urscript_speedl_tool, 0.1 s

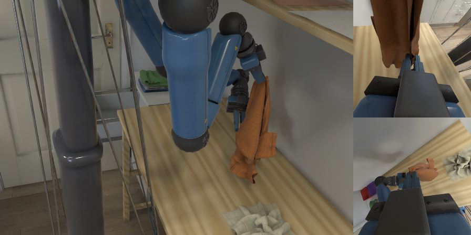R 298 444 993, 55 79 27, 3 30 -95, 3. L 284 678 1058, -5 49 -87, -100 0 6, 12. Base. Camera 1665, 4 52 85, 100 -7 0

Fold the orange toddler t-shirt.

speedl(in_tool([0.000, 0.000, 0.000, 0.00, 0.00, 0.00]), a=5) # right
rq_move(240) # right
speedl(in_tool([0.003, -0.001, -0.002, 0.00, 0.00, 0.00]), a=5) # left
rq_move(238) # left
set_base([0.000, 0.000, 0.00])
